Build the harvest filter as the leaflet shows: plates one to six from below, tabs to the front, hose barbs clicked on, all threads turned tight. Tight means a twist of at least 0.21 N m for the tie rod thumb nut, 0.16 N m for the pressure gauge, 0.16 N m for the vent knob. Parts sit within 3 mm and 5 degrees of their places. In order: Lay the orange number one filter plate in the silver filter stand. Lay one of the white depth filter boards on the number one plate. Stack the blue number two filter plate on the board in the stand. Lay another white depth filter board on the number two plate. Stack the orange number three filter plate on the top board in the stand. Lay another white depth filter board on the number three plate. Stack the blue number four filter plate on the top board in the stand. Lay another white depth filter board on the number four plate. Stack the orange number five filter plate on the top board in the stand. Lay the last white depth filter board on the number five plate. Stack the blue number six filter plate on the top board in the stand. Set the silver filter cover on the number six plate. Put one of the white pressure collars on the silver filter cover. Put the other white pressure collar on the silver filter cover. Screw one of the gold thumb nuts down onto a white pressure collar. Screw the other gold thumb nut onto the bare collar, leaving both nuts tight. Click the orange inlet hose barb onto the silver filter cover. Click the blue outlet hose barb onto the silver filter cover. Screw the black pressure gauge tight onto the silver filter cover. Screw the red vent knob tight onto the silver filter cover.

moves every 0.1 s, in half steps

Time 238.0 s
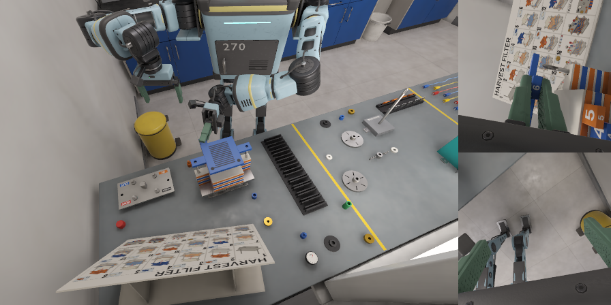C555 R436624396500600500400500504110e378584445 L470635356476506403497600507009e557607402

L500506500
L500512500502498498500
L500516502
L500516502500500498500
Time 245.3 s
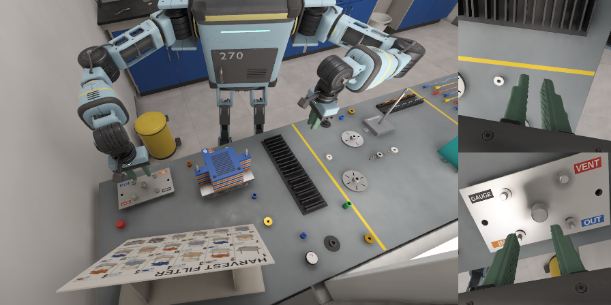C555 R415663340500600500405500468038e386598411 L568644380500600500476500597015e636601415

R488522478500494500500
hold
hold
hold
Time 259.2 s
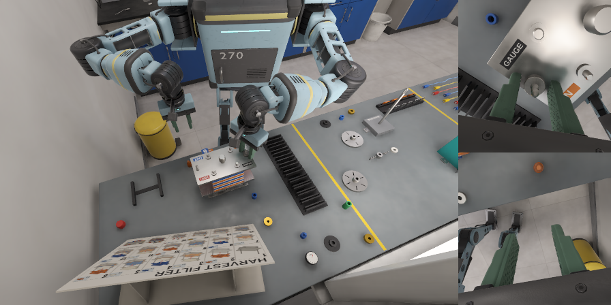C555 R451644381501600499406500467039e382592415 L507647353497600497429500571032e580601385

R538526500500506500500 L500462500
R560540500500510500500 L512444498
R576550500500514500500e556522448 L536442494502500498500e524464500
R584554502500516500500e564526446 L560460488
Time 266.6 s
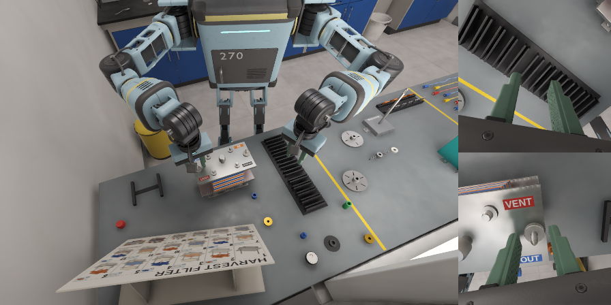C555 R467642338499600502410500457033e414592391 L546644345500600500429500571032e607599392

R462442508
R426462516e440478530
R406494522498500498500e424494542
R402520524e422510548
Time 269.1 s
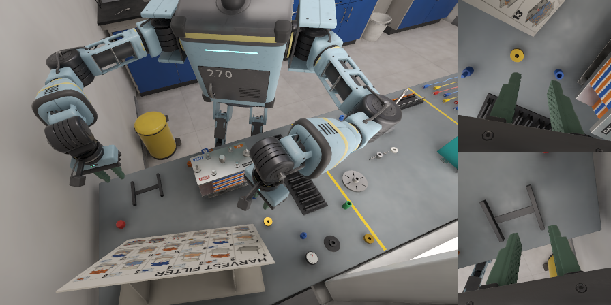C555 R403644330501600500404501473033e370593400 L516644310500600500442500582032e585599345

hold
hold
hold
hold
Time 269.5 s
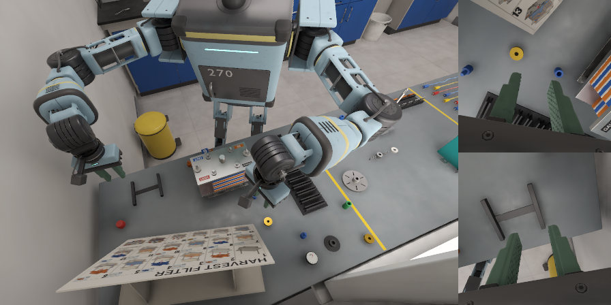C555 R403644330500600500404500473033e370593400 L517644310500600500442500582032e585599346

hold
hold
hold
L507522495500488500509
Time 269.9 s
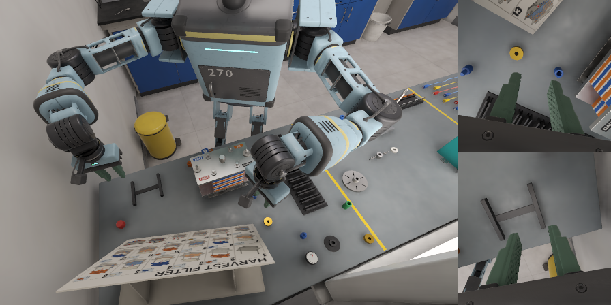C555 R403644331500600500404500473033e370592400 L517644310500600500441500581032e585599346

L512546490500474500500
L518566487500464500500
L522572484500460500500
L522574484500460500500
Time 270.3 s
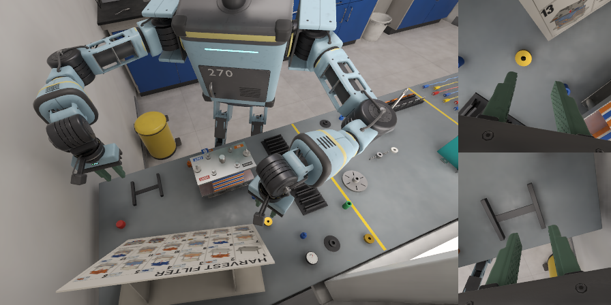C555 R403644331500600500404500473033e370593400 L521659307500600500421500562041e587605347

L520568484500462500500
L518558487500466500500
L512544490498476500500
L507524495498488500500
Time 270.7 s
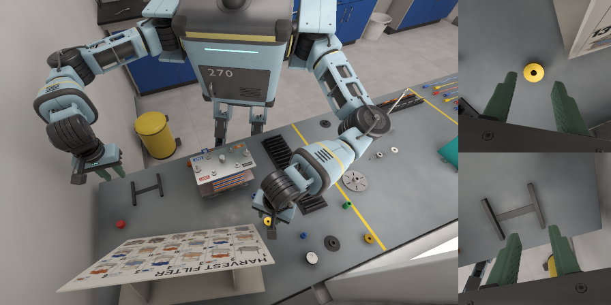C555 R403644331500600500404500473033e370592400 L524670305500600500410500543041e587612349

L502506500500496500500
hold
hold
L500518500e498500500
L500534498
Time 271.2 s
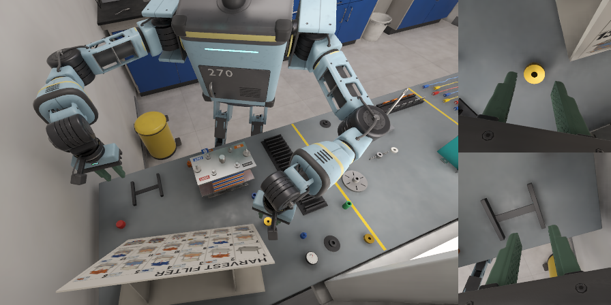C555 R403644331500600500404500473033e370592400 L524672305500600500409500542041e587612349

L500536498
L498532500
L498528500
L500524500
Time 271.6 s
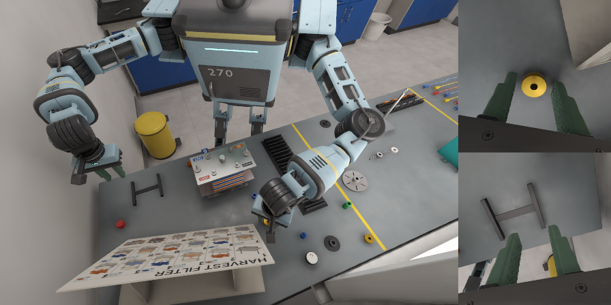C555 R403644331500600500404500473033e370592400 L524679304500600500409500542041e586615350

L500514502
hold
L500500500
hold
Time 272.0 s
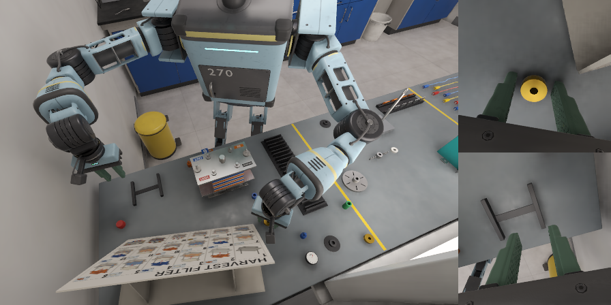C555 R403644331500600500404500473033e370592400 L524681305500600500409500542041e586616350

L500500500500500500460
L500500500500500500460
L500500500500500500468
hold
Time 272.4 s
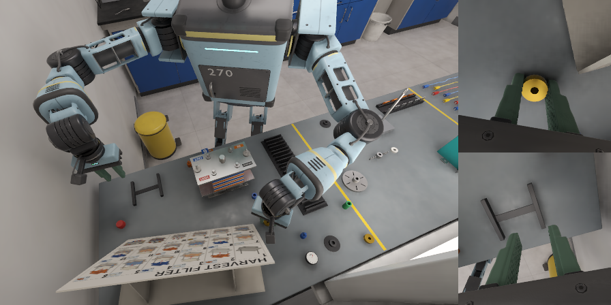C555 R403644331500600500404500473033e370592400 L524681305500600500409500542026e586616350

L500494500500498500500
L492470503500490500500
L481442509500482500500
L467422520500466500500
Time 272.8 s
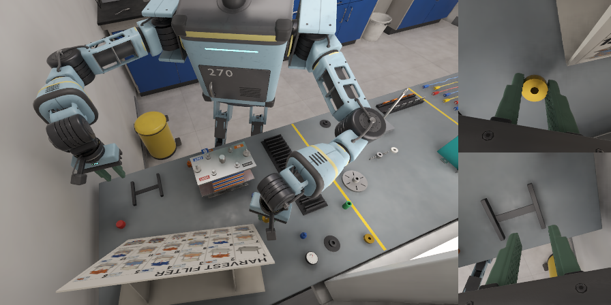C555 R403644331500600500404500473033e370592400 L521673306500600500405500532026e586614349

L456412526500452500500e485468484
L452410528500446500500e477464484
L450410529500444500500e471466485
L448408527500444500500
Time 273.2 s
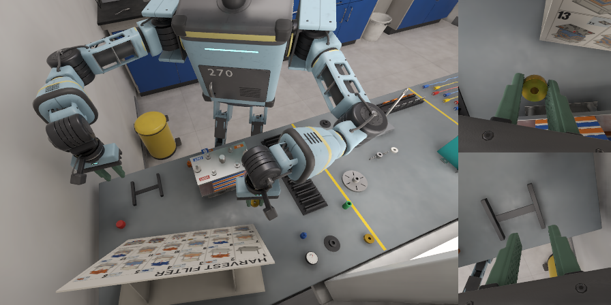C555 R403644331500600500404500473033e370592400 L511652312500600499400500492026e581607346

L450412529502442500500
L447410531500442502500e461452486
L443416532500442500500e461426486
L431432538500436500500e452428490
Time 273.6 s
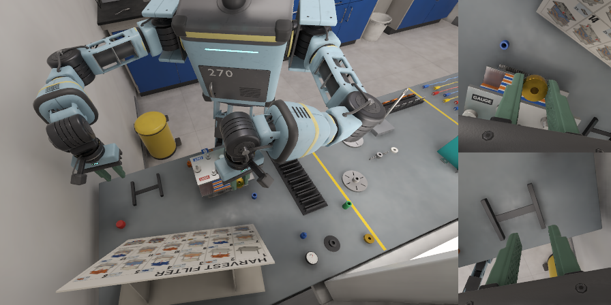C555 R403644331500600500404500473033e370593400 L498634319500600500414500449026e572595343

L420452544500432500500e436456495
L413482549500434500500e427484498
L411508552500436502500
L413524549500440502500
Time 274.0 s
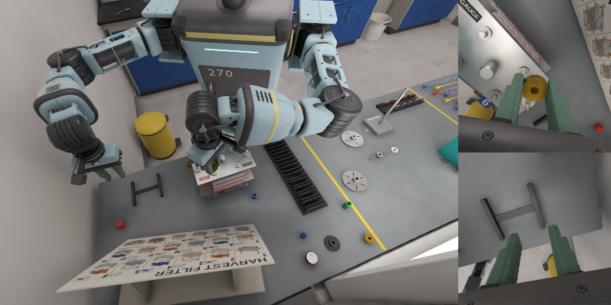C555 R403644331500600500404500473033e370593400 L479631331500600500448500414026e557590343

L418530544500446500500
L435532535500460500500
L456530526498474502500
L480520514498486502500
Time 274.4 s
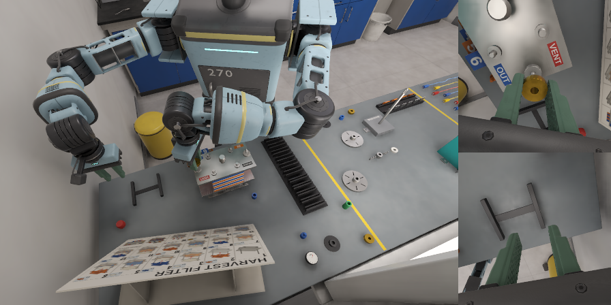C555 R403644331500600500404500473033e370593400 L467638338500600500473500404026e544594345

hold
hold
hold
L498504498502500500500
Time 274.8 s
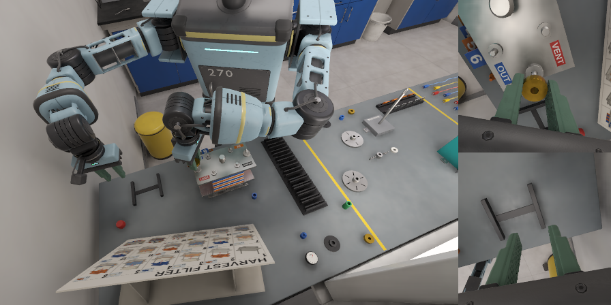C555 R403644331500600500404500473033e370592400 L467638338500600500474499403026e544594345

L498510498504500501500
L500514500
L500512500
L500512500
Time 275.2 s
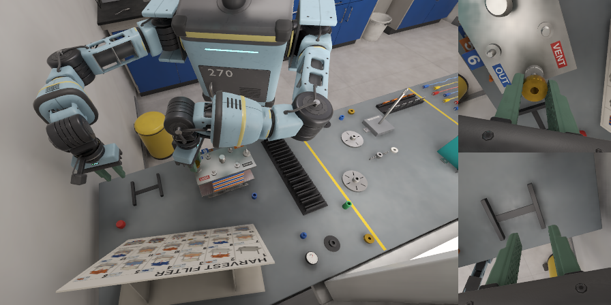C555 R403644331500600500404500473033e370593400 L467640338499600501474501403026e544596345

L500516500
L500522500
L500526500502500500500
hold
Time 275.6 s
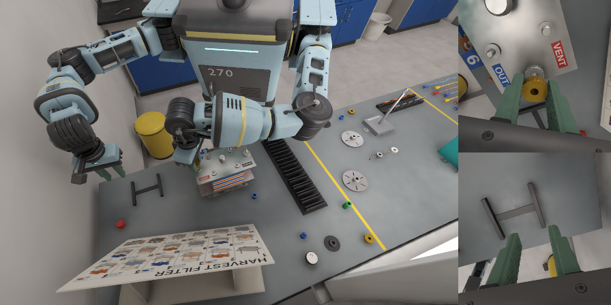C555 R403644331500600500404500473033e370593400 L467642338499600502474502403026e544597345

L502524500
hold
hold
L498498498500500500510
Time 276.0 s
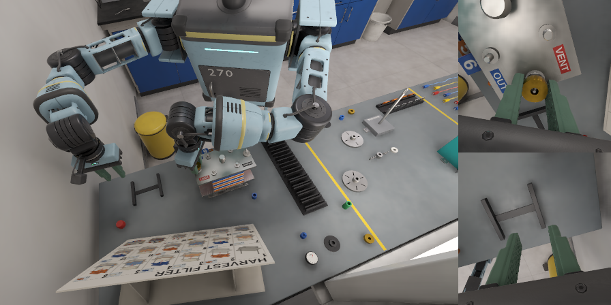C555 R403644331500600500404500473033e370593400 L467644338499600502474502403026e544598345

L498498498500500500509
hold
L500500500
hold
L502498500500500498500e500490500
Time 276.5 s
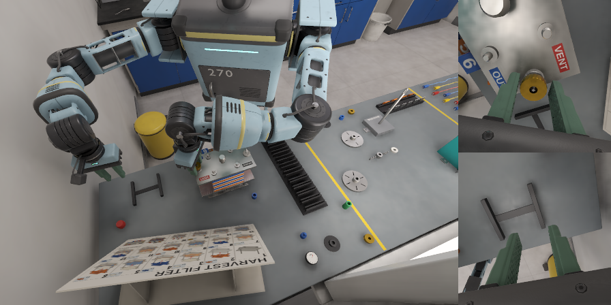C555 R403644331500600500404500473033e370593400 L467644338499600502474502403035e544598345

L504498499497500494500
L502498500
hold
hold
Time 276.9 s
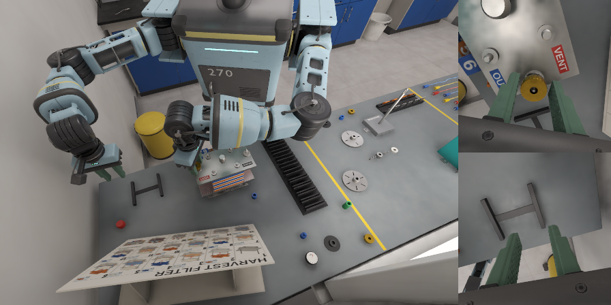C555 R403644331500600500404500473033e370592400 L467643338502600501474501403035e543596345

L500498500500500500465
hold
L500500500
hold
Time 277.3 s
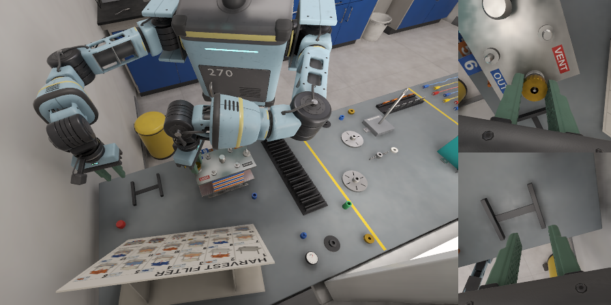C555 R403644331500600500404500473033e370592400 L467643338502600501474501403026e543596345

L500500498500506500500
L500500498502546500500
L500500498502588502500
L500500498502606502500
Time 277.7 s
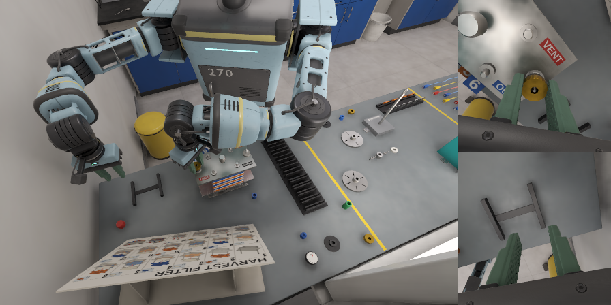C555 R403644331500600500404500473033e370592400 L467643338502600501435501424026e543596345

L500500498502608502500e502492498
L500500498502610502500
L500500500504610499500
L500500500504610499500e500492500
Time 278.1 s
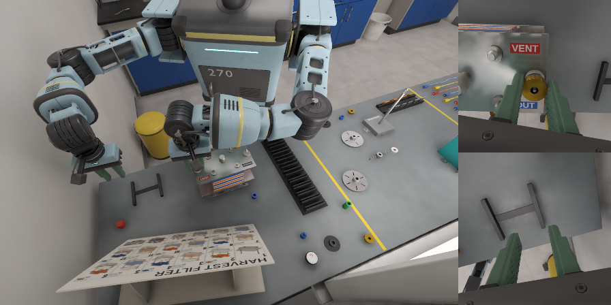C555 R403644331500600500404500473033e370593400 L467643338501600501400501497026e543595345

L500500500502608500500
L500500500502608500500
L502500500502610502500
L502500500502610502500e502494500
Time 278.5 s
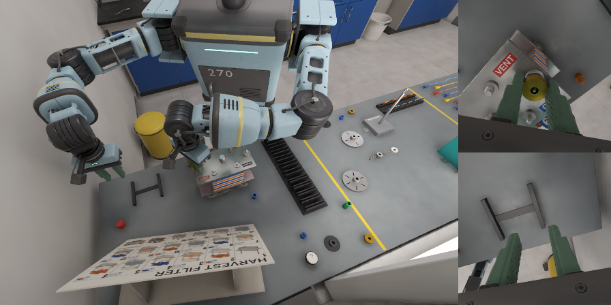C555 R403644331500600500404500473033e370593400 L467643338501600500430501571026e543595345

L502500500502608500500
L502500500502608500500
L502500498504610499500
L502500498504610499500e500494500
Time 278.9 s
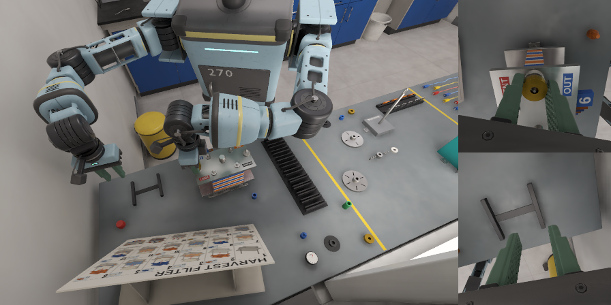C555 R403644331500600500404500473033e370592400 L467643338502600500506499600026e543594345

L502500498504608501500
L502500498504608501500
L502500498502608500500e502496500
L502500498502608500500
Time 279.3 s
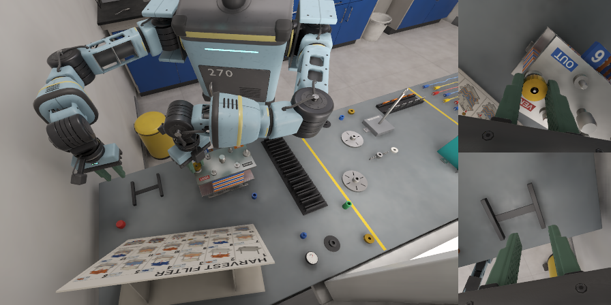C555 R403644331500600500404500473033e370592400 L467643338501600501577499564026e543593345

L502500498502610500500
L502500498502610500500e500494500
L501500496502608500500
L501500496502608500500
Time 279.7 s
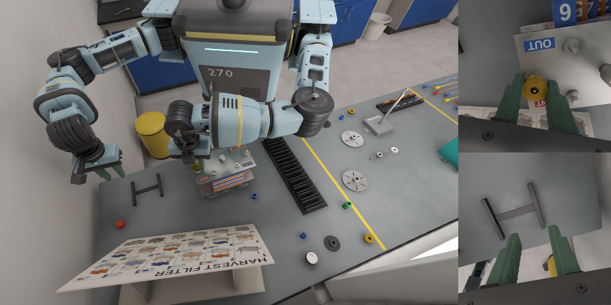C555 R403644331500600500404500473033e370592400 L467644338501600501599499486026e543592345

L501500496502608502500
L499500496502608502500e500494500
L499500496502610500500
L499500496502610502500
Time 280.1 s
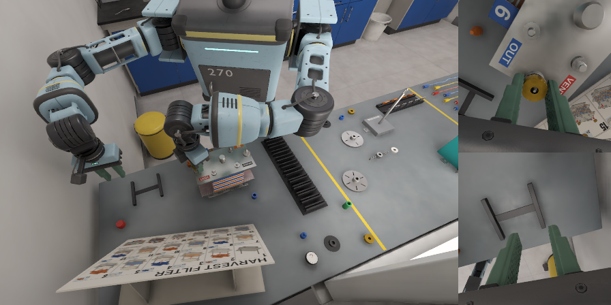C555 R403644331500600500404500473033e370592400 L467644338502600501556500417026e543592345

L500500498502600502500
L500500498502562502500
L500500498502522502500
hold
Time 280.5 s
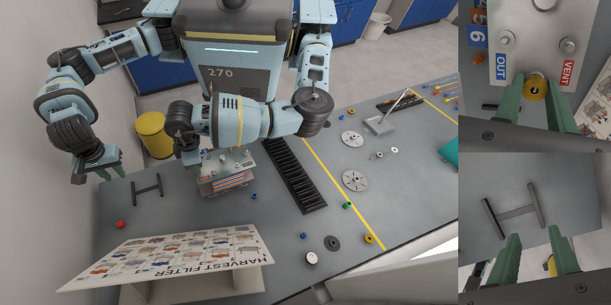C555 R403644331500600500404500473033e370592400 L467644338502600501521500402026e543592345

hold
L500500498500452500510e500494500
L500500498498406500509
L500500498498388500500
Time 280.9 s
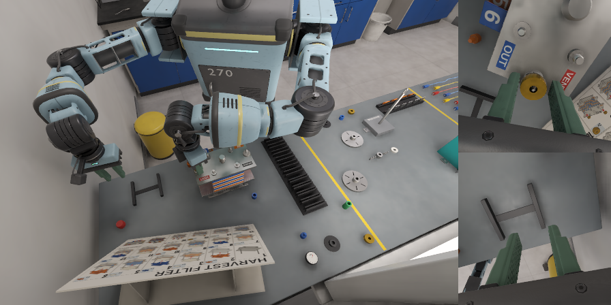C555 R403644331500600500404500473033e370592400 L467644338501600500562499421035e543592345

L500502500500388500500e502502500
L500500500500390500500
L500500500498390498500
L500500502498388498500
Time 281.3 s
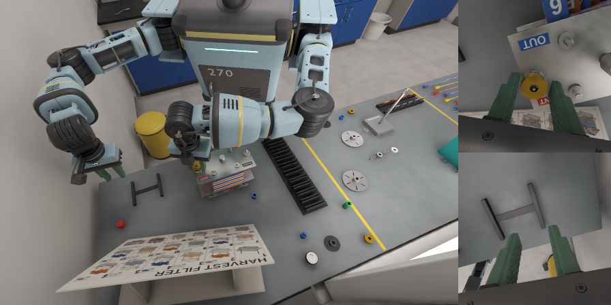C555 R403644331500600500404500473033e370592400 L467644338501600501600499494035e543593345

L498500502500388498500e498498500
L500500500500390498500
L500500500498390498500
L500500500498388500500
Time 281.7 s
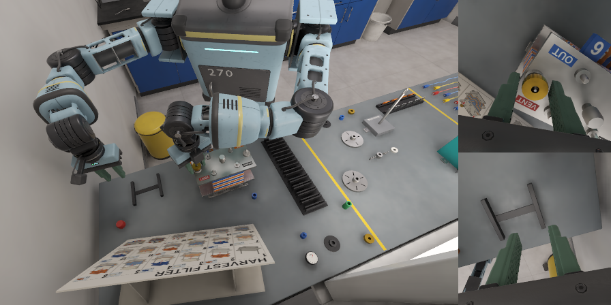C555 R403644331500600500404500473033e370592400 L467644338502600501571498571035e543593345

L500500500498388500500e502500500
L500500500498390498500
L500500500500390498500
L500502500500390498500e500502500
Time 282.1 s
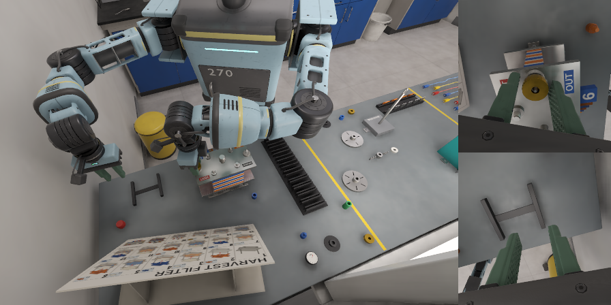C555 R403644331500600500404500473033e370592400 L467644338502600501494499600035e543594345

L500500500498388498500
L500498500498388498500
L500500500498390500500
L500502500498390500500e502500500
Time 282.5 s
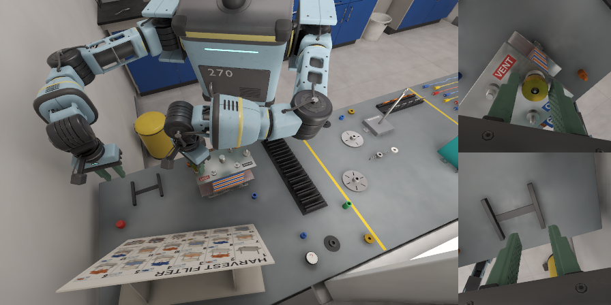C555 R403644331500600500404500473033e370592400 L467644338501600501421501562035e543595345

L500500500498388498500
L500498500498388498500
L500500500498390500500
L500500500498390500500e502502500
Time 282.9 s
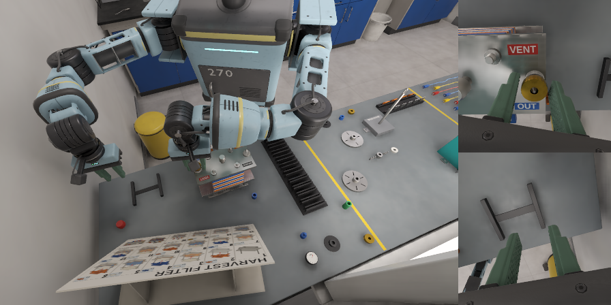C555 R403644331500600500404500473033e370592400 L467644338501600501402501482035e543596345

L500500500500390498500
L500500500500390498500
L500502500498396500500
L500500500498434500500e502500500
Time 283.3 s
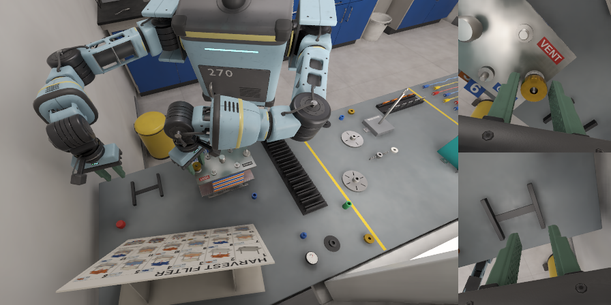C555 R403644331500600500404500473033e370592400 L467644338501600501443502418035e543597345

hold
L500500500
L500502500
L500500500500500500465
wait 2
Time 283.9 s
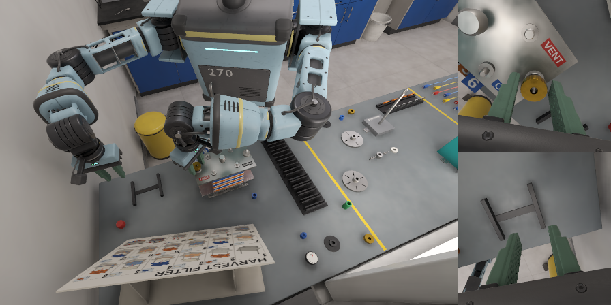C555 R403644331500600500404500473033e370592400 L467644338501600501446502416035e543596345

hold
hold
hold
hold
hold
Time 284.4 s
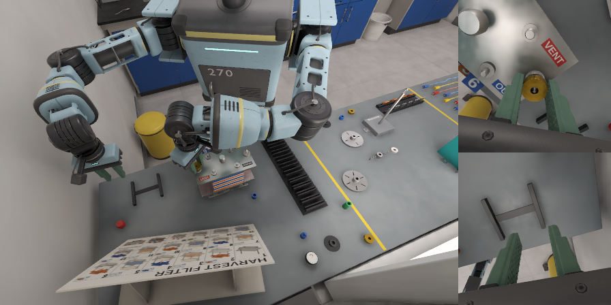C555 R403644331500600500404500473033e370592400 L467644338501600501446502416026e543596345

L500500498500508500500
L500500498500548500500
L500500498502588500500
L500500498502606502500e502492498
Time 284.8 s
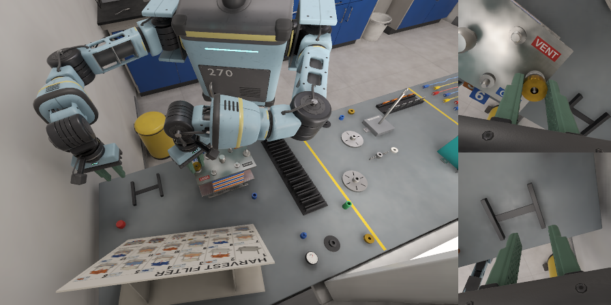C555 R403644331500600500404500473033e370592400 L467644338502600501420502439026e543596345

L500500498502610502500
L500500500502612500500
L500500500502612500500
L500500500504612499500e500492500
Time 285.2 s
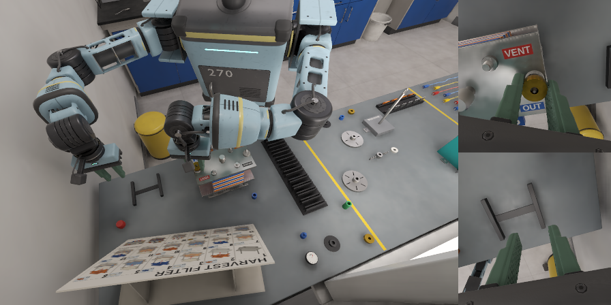C555 R403644331500600500404500473033e370593400 L467644338501600500402501519026e543595345

L502500500504612499500
L502500500502612502500
L502500500502610502500
L502500498502610502500e500492500
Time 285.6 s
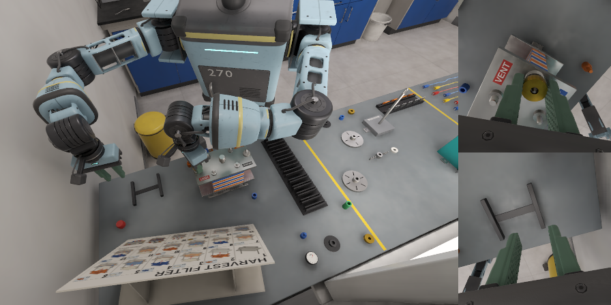C555 R403644331500600500404500473033e370593400 L467644338501600501449500586026e543595345

L502500498502612502500
L502500498502612500500
L502500498502610500500
L502500498504610501500e502494500
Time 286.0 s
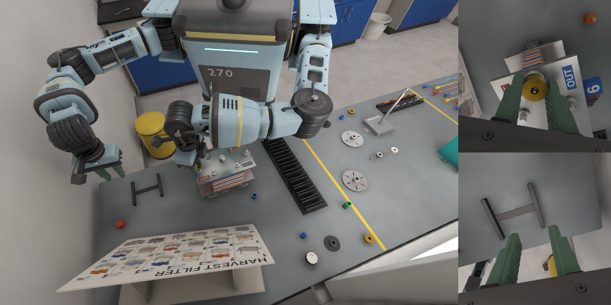C555 R403644331500600500404500473033e370592400 L467644338501600500531499595026e543594345

L502500498504610501500
L502500498502610500500
L502500498502612500500
L502500498502612500500e500494500
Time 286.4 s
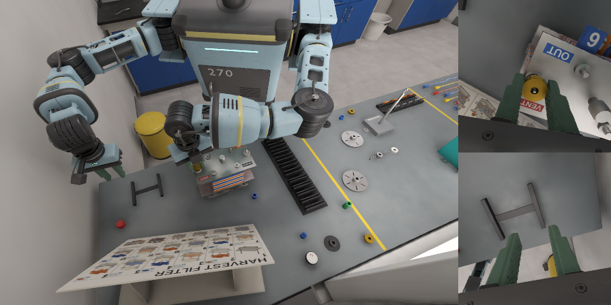C555 R403644331500600500404500473033e370592400 L467644338501600501592499540026e543593345

L502500498502610500500
L501500496502610500500
L501500496502612500500
L501500496502612502500e498494498
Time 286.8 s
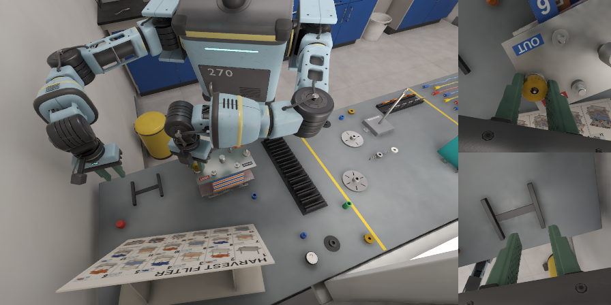C555 R403644331500600500404500473033e370592400 L467644338502600501591499458026e543593345

L499500496502610502500
L500500498502610502500
L500500498502604502500
L500500498502564502500
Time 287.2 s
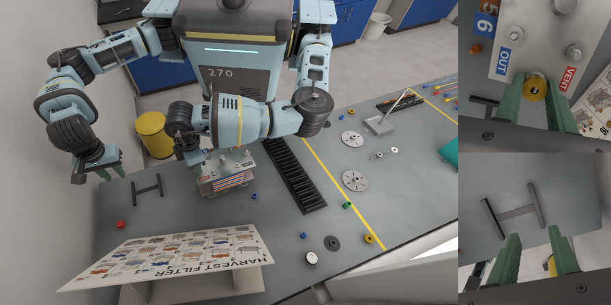C555 R403644331500600500404500473033e370592400 L467644338502600501531500405026e543592345

L500500498502522502500
hold
L500500498500500500500
hold
